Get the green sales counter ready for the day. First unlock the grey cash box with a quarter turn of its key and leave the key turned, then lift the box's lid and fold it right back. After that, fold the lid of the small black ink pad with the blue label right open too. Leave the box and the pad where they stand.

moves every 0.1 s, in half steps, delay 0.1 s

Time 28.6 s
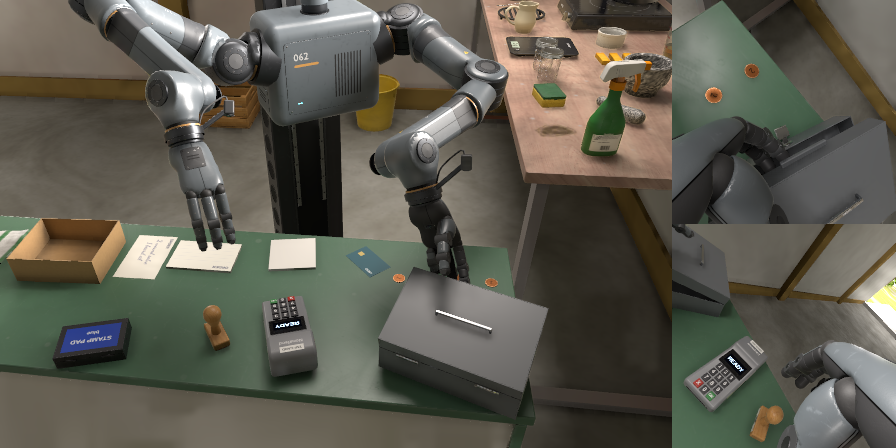C537 R441642445500600500537500407096t517487622i529606623m506607625r482607621e379572538 L543660426509538408463415462074t517499624i528408625m506408625r487459567e573623535

L498474494476464510500
L500460494475476519500
L504452492473490526500
L502448489472502529500
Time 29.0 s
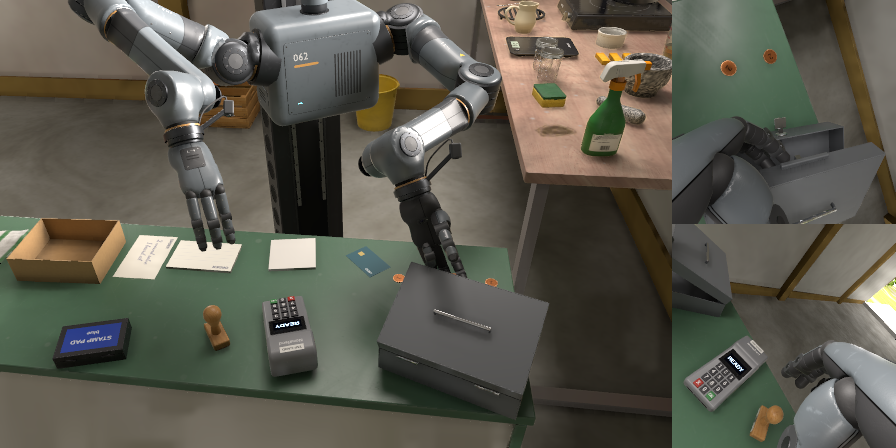C537 R441642445500600500537500407096t517487622i529606623m506607625r482607621e379572538 L543652424523522405481406473074t517499624i528409625m506407625r487459567e572624535

L499448484474512528500
L496448476475516526500i500501501
L489452470475518519500m500502500
L484460465476518510500t500501500i500501500m500501500
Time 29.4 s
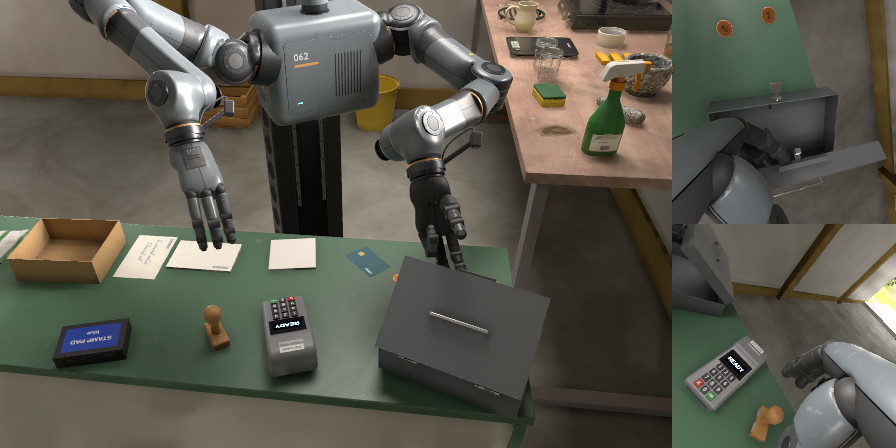C537 R441642445500600500537500407096t517487622i529606623m506607625r482607621e379572538 L541641419510507401498400493075t517499624i528409625m506406625r487459567e578625538

L482470466479514505500t500499500i500500499
L483478470482510502500t500494500i500502500m500503500r500500498
L486488477489506500500t500490501i500504501m500505500r500500497
L491500486494502500500t500488501i500505501m500506500
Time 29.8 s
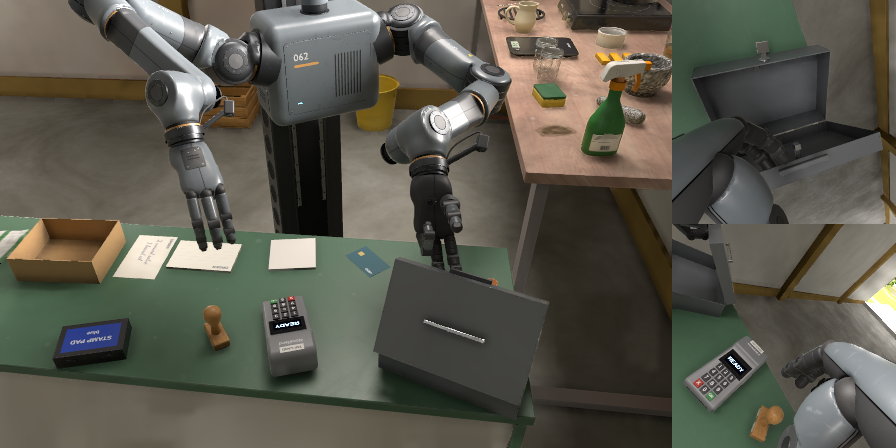C537 R441642445500600500537500407096t517487622i529606623m506607625r482607621e379572538 L538636413503495400500400505068t517494624i527411625m506408625r487459566e576625537

L495506493t500494500i500503500m500503500r500500497
L499508496t500495500i500502500m500503500r500500497
L496508495t500501500m500501500r500500497
L495508493497500499500t500498499i500504499m500504499r500500497
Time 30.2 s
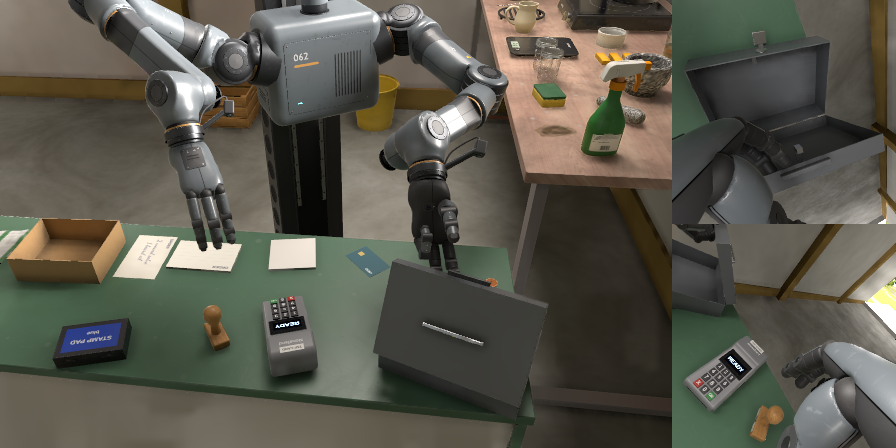C537 R441642445500600500537500407096t517487622i529606623m506607625r482607621e379572538 L537637411503493400500400507058t517487624i527414625m506412625r487459562e574626536

L495508493t500497499i500505499m500504499r500500497
L498508494t500495499m500505500r500499498
L496508495498500501500t500492499i499507500m500507500r500499498
L496508495t500491499i499507500m500508500
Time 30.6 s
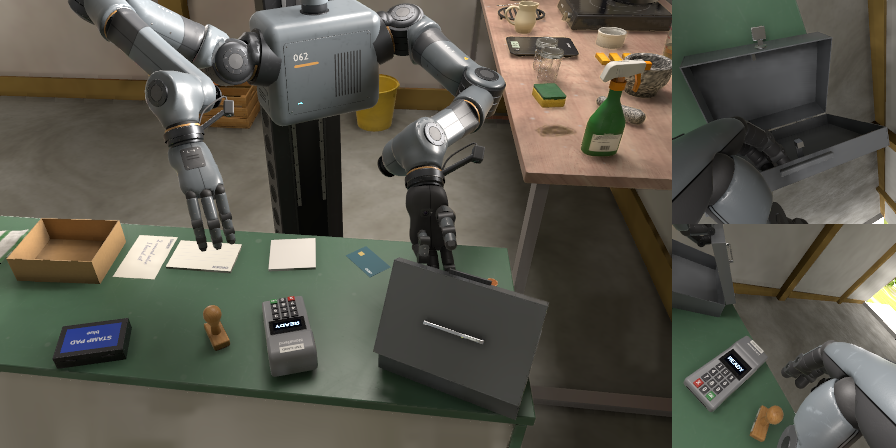C537 R441641445500600500537500407096t517487622i529606623m506607625r482607621e379572538 L536638410503492400500400508048t517483623i527419624m506417624r487459558e573627536

L495510493i499507500r500499499
L497510491497500499500t500494499i500506499m500505499
L497508491t500494499i499507499m500506499r500499499
L497506492t501493499i499506499m500506499r500499499
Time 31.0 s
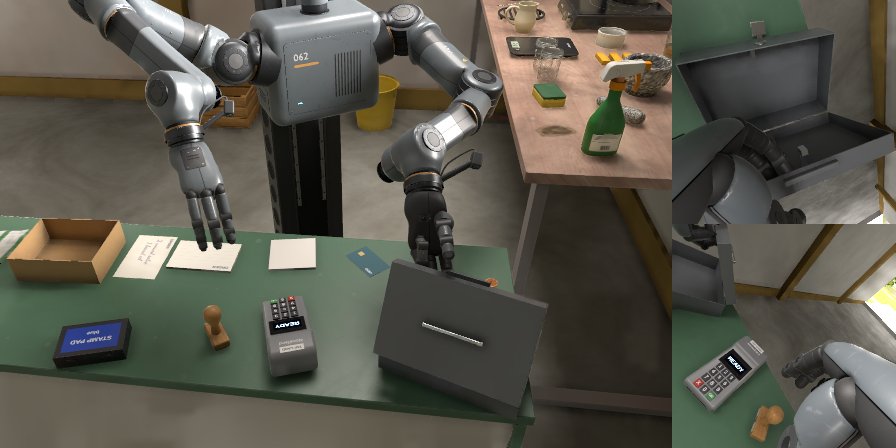C537 R441642445500600500537500407096t517487622i529606623m506607625r482607621e379572538 L535640408502491400500400509031t517474622i526427624m506425623r487458557e571628535

L496506495498500501500t500496500m500505500
L496506495t500494499i500505500m500505500
L495506493t500497500i500503500
L494502489498500501500t500495499i500504500m500504500
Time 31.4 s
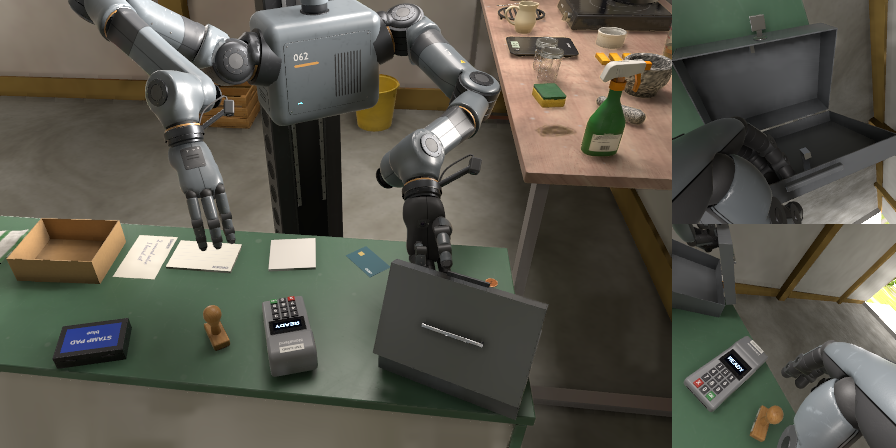C537 R441642445500600500537500407096t517487622i529606623m506607625r482607621e379572538 L535642407502490401500400510019t517468622i525433624m506431623r486457556e570628535

L490498482t500498500i500503500m500503500
L484494472497500499500t500495499i500504500m500504500
L479494463t500497500
L473496454498500501500t500500501i500501500m500501500
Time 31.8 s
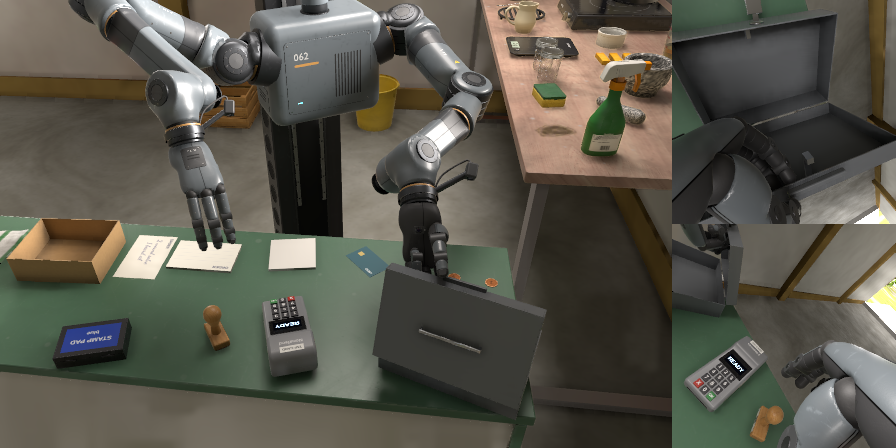C537 R441641445500600500537500407096t517487622i529606623m506607625r482607621e379572538 L531640401502488401499401512013t517466622i525437624m506435623r486457556e563627531

L472502450498500501500i500501500m500501500
L472508450t501497499i500501500m500501500
L475510458498500501500t501495499i500502500m500502500
L478520467500500500500t501493498m500502500
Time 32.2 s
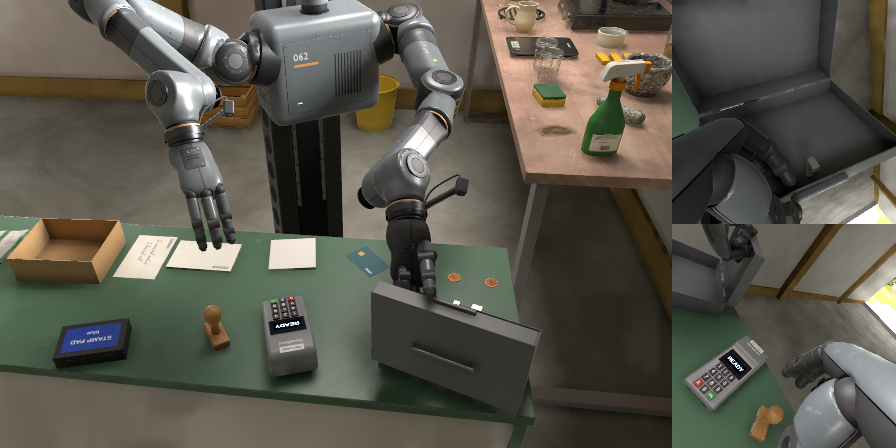C537 R441642445500600500537500407096t517487622i529606623m506607625r482607621e379572538 L526641391502487401500401513012t517466622i525439624m506436623r486457556e545623526

L485516476t501493499i500503500m500503500e390476500
L494500487498500501500t499505502i500498501m500498502r500502508e420482500
L501484496t499507502i500502501m500502502r500503510
Li500502501m500503501
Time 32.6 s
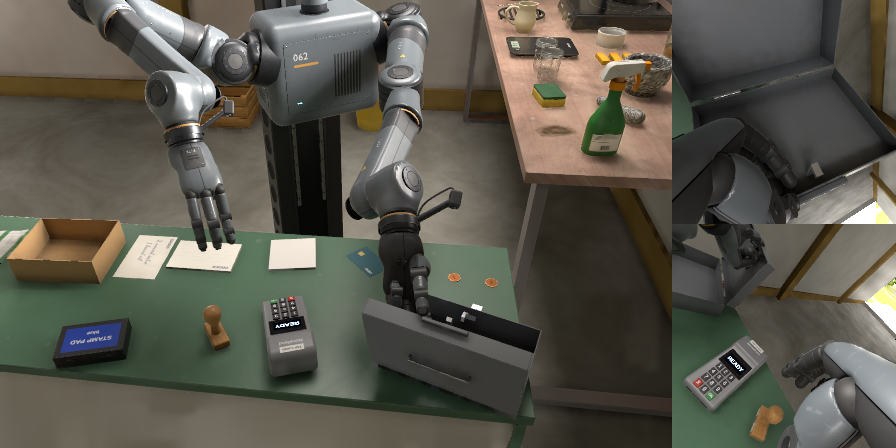C537 R441642445500600500537500407096t517487622i529606623m506607625r482607621e379572538 L523642387502486401500401514011t517466623i525439624m506437625r487459562e529620526

Li500504500m500505500
Li500505500m500506500
Li500505500m500505500
Li500505500m500505500
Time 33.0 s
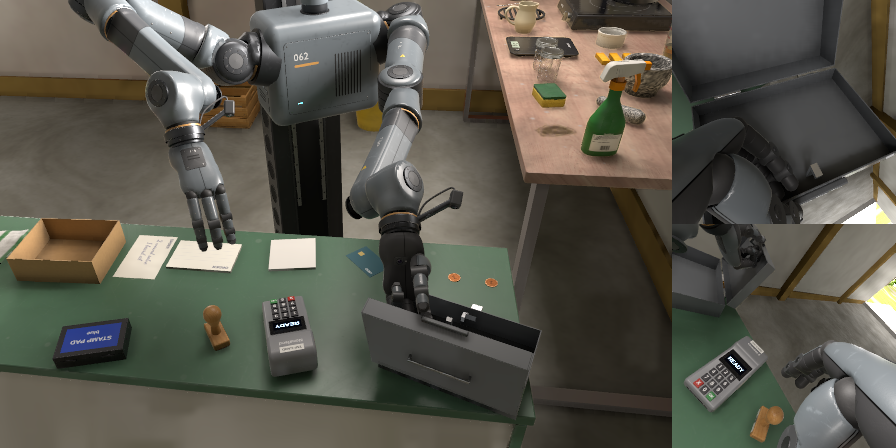C537 R441642445500600500537500407096t517487622i529606623m506607625r482607621e379572538 L524642387502486401500401514009t516469623i524444625m506444625r487460566e529620526

Lt500499500i500502500m500501500
Lt501493499i500503499m500503499
Lt501488497i500504498m500505497r500500497
Lt501486496i500506498m500507497
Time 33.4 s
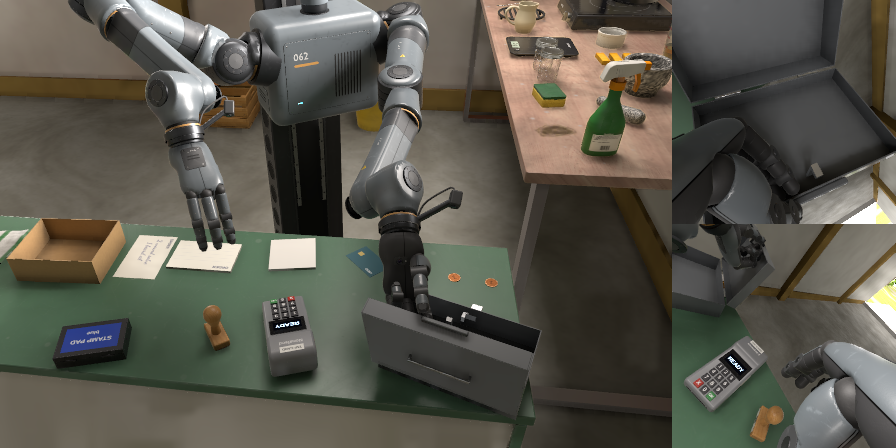C537 R441642445500600500537500407096t517487622i529606623m506607625r482607621e379572538 L524642387502486401500401514000t517464623i524449624m506447624r487460566e529620526

Rr501494501 Lt501490497r500500497
Rr503467498 Lt501494498i500503499m500505498r500500497
Rr505439475 Lt500499500i500501500m500503499r500500497
Rr504443454
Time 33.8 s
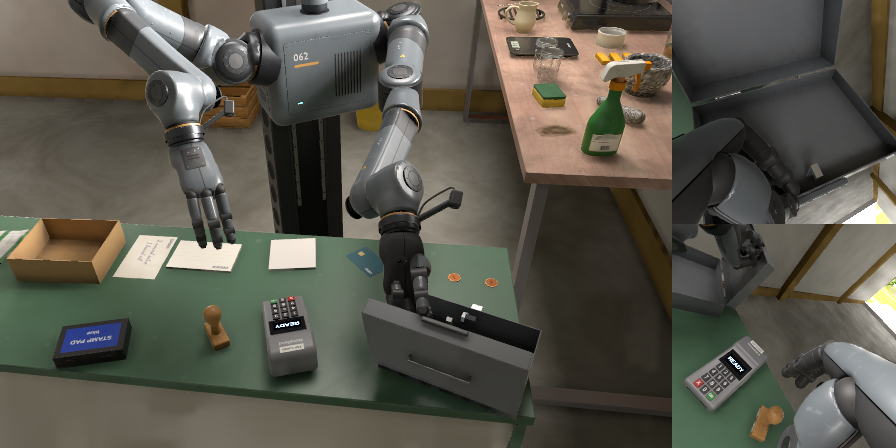C537 R441642445500600500537500407096t517487622i529606623m506607625r485573618e379572538 L524642387502486401500401514000t517461622i524450624m506447624r487460562e529620526

Rr502467450 Lr500499499
Rr500491471 Lt501498500
Rr500498490 Lt501497500
Rr500500495
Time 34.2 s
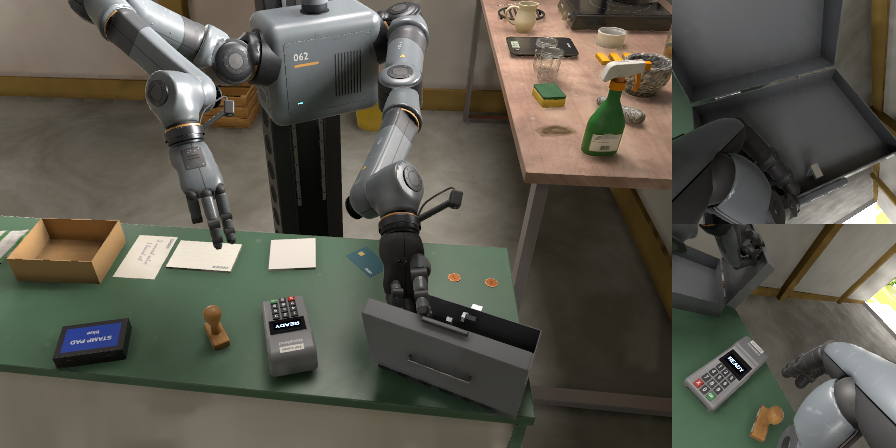C537 R441642445500600500537500407096t517487622i529606623m506607625r487540571e379572538 L524642387502486401500401514000t517462623i524450624m506447624r487459561e529620526

R500500500t500505501i500496501m500495500 L500498500t500499499m500502499
Rt500510502i499490501m500489500 Lt500500499i500501500m500501500
R494502496498498501500t500513502i499489501m500488500 Lt500502500i500499500m500499500e512498498
R483502489496492501500t500512501i499488500m500488500 L501498502t500502500i500498500m500498500
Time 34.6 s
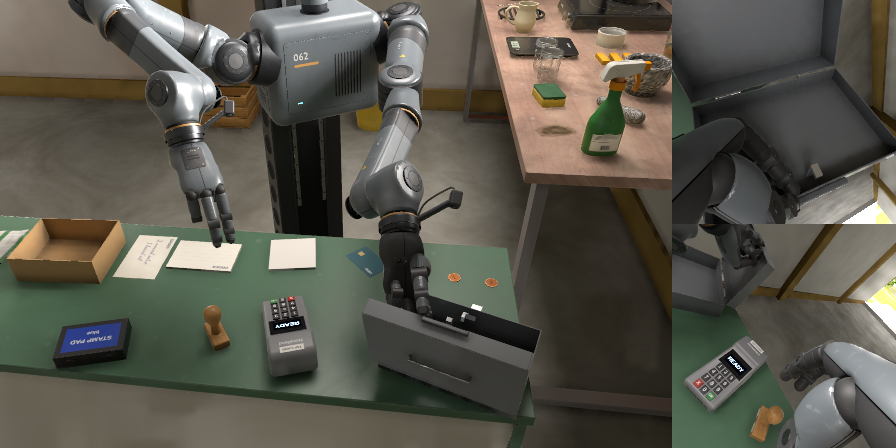C537 R441642445500600500538500407086t517495623i528597625m506598625r487540567e379572538 L524642387502486401500401514000t517463622i524450624m506447625r487459561e530620526

R466506476495482504500i499489500m500488500 L505498507t500503500i500497500m500497500
R446510460492472507500i499488500m500488500 L511496519t500503500i500496500m500497500
R429514448488464508500i500495500m500494500 L520494533t500509501i501487501m500490500r500500502
R423518444486460509500t500502498i500495500m500495500 L529490547t500515501i501484501m500485500r500501504
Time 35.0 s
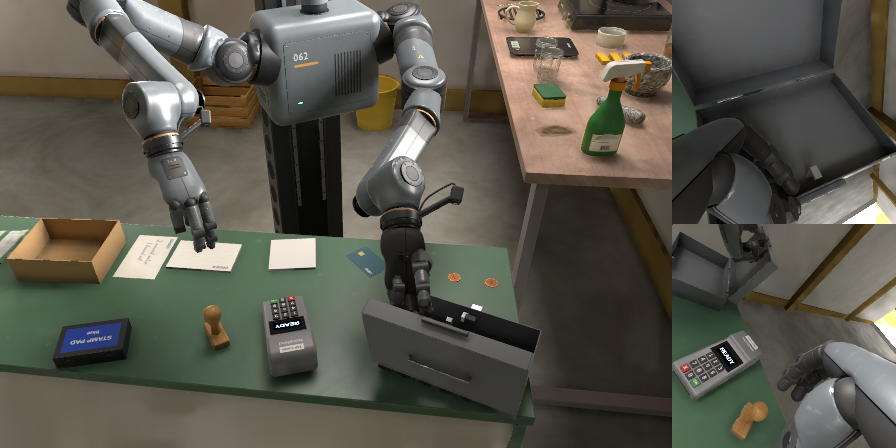C537 R430644437497600493555496416064t517503624i527584625m506584625r487540567e377576537 L526642391502486401500401514007t517467623i524445624m506442625r487459561e547621526

R419522444486458509500t500508499i500497500m500497500 L536484562t500506501i501492500m500494500r500501505e612522529
R420526445487458511500t500501500i500498500m500498500 L544478572t499507501i501493500m500494500
R422528447485458512500t500511500i499493500m500493499r500500498 L553476568499496498500t500509500i501491500m500493500r500500502
R425532448485456512500t500503500i500499500m500499500r500500499 L565478558500492500500t500515500i501485500m500486500
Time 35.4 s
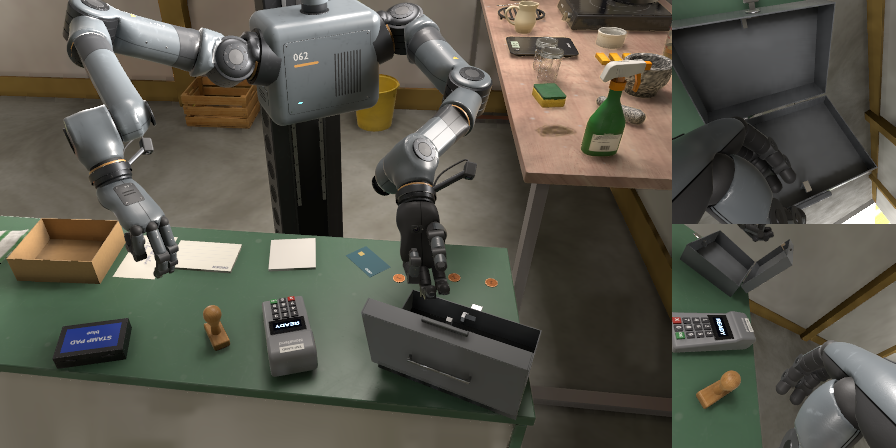C537 R413649424494598482578493437056t517508624i527581625m506581625r487540567e374586530 L535637405503486401500401514029t517477624i525432625m506431625r487460566e570625534

R427536449484456510500t500504500 L575482539500488500500t500518500i502483500m500483500r500500501
R430544450484458510500t500501500r500500501 L589486518500482500500t500512500i501487500m500487500
R433548453485458512500 L598490502500476500500t500505500
R436554457485458512500 L602492496500474500500
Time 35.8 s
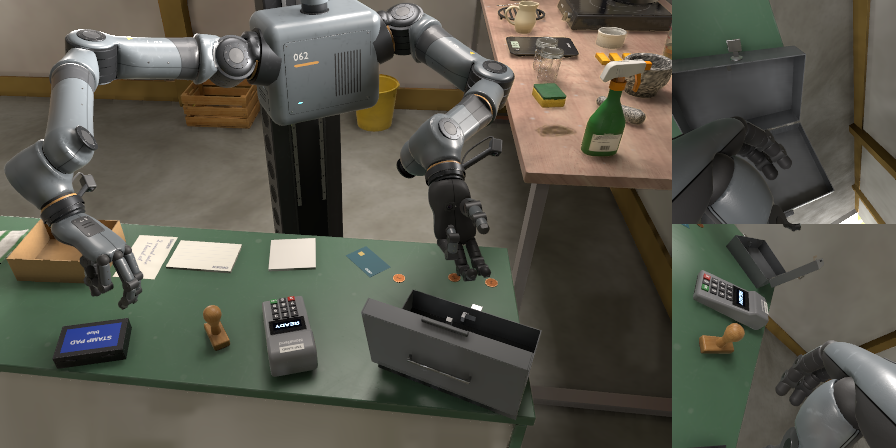C537 R399658413495595470594494466051t517512624i527580625m506581625r487540566e375600520 L553634411515486402498401514062t517493624i527415625m506415625r487460567e579624539

R442558461485460512500 L604492495500474500500
R448560465487462511500 L602490496500474500500
R459554472488466508500 L598490496500476500500
R473542482491476505500 L592492496500478500500
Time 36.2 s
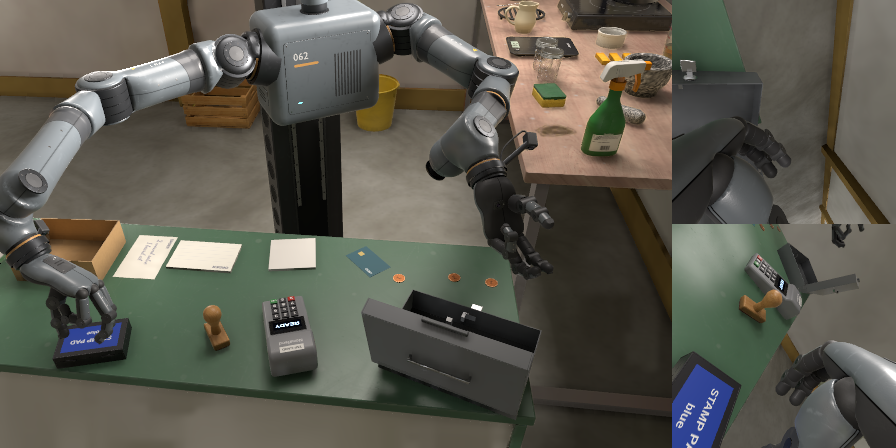C537 R388670405500592460600498495051t517513624i527580625m506581625r487540567e383616507 L576632410533486407495401513062t517493624i527414625m506414625r487460567e581622540

R484526491495486504500 L580492498500480500500
R493510498 L557492499500486500500
L532494500500492500500
L511498500500496500500
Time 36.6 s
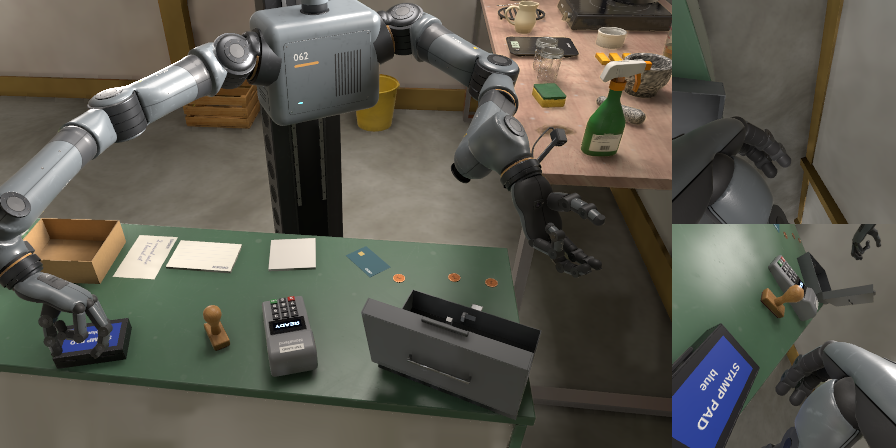C537 R386674404501591458600499501051t517513624i527580625m506581625r487540567e387618503 L589631410543486411494401513062t517493624i527414625m506414625r487460567e581621540

L503500501
hold
hold
R501522497 L499504509
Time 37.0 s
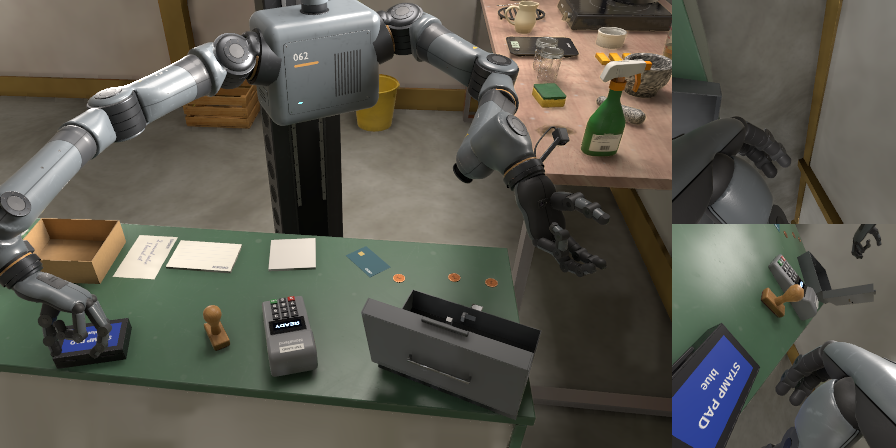C537 R386674404501591458600499501051t517513624i527580625m506581625r487540567e387618503 L589631410544486411494401513062t517493624i527414625m506414625r487460567e580621539

R500544494501500502500 L498508518
R501556491 L496514531
R501552496 L496520544
R498532513498502501500 L498524554
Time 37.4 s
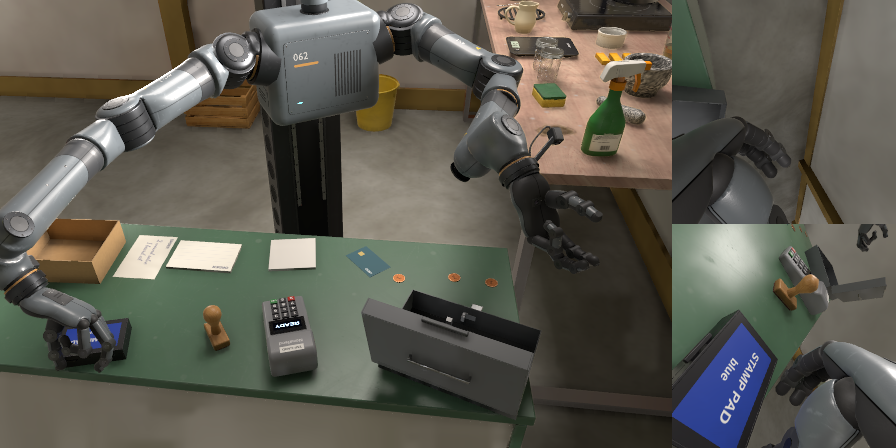C537 R386684403501591458600500501051t517513624i527580625m506581625r487540567e394623499 L588634416544486411494401512062t517493624i527414625m506414625r487460567e586623544

R493508530498504501500 L497522558
R489498542499512503500 L494520561
R489498542500520500500e432462572 L495522559
R493498541500524500500e444448564 L496526556
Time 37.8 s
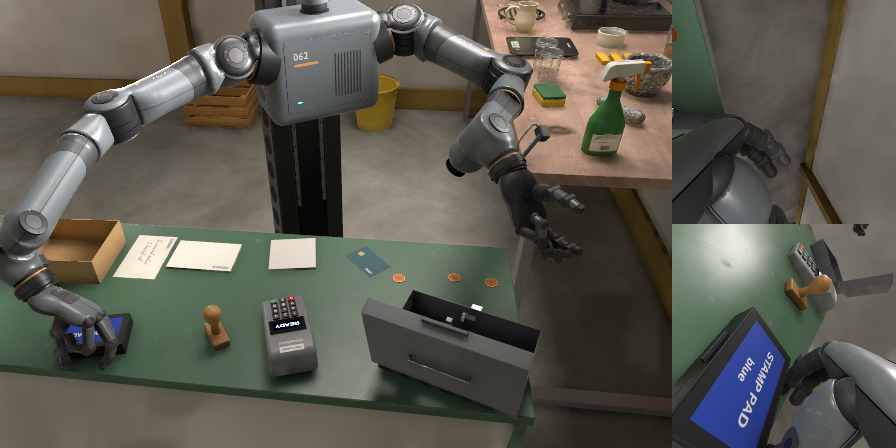C537 R384686410496590458600501492051t517513624i527581625m506581625r487540567e379620512 L587639429543486411494401513062t517493624i527414625m506414625r487460567e594627554

R494496538500524500500t500497500i500503500m500503500e459448552 L498528556
R498476524501516497500t500492500i501508500m500508500e480454534 L497524552
R497454510t500498500i500502500m500502500 L496522550
R499450503503492501500t500494500i501506500m500505500 L496518537
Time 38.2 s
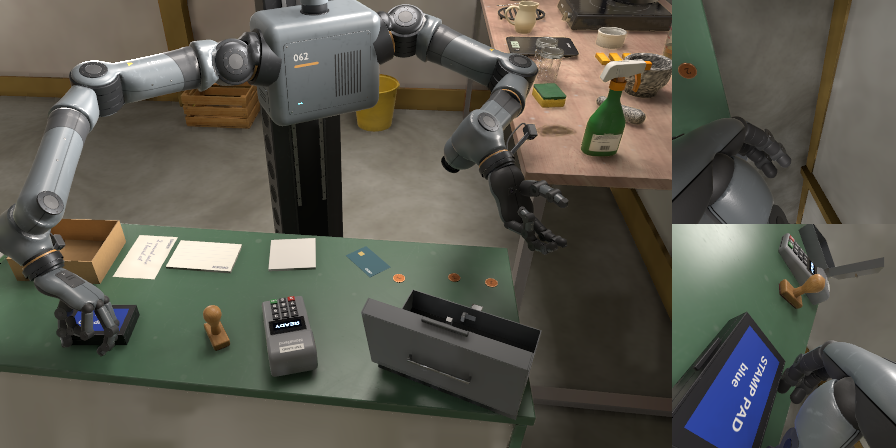C537 R383681415491591459598500480061t517508624i527586625m506586625r487540567e374610520 L586644441543486411494401513062t517493624i527414625m506414625r487460567e599630563

R501462504506478506500t500491500i501509500m500509500 L499512522
R504478505510464509500t500485500i501514500m500515500 L499504509
R505492509510454511500t500486499m500514500 L499502503
R506498511513448512500m500508500
